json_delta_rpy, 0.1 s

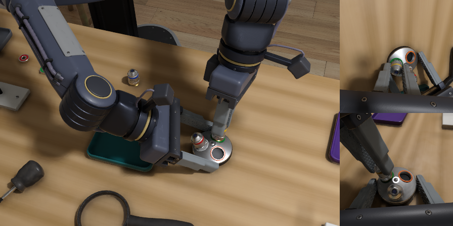R 750 30 816, 26 78 -57, 95 -32 0, 69. L 734 59 847, 21 -27 -94, 66 -67 34, 20. Camera 1092 -118 1418, -58 14 -80, 31 95 -5

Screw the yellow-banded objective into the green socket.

{"right": {"grip": 0.51}, "left": {"position": {"x": -0.3, "y": 0.2, "z": 0.0}, "rotation": {"roll": 1.5, "pitch": -1.9, "yaw": -6.1}, "grip": 0.27}}
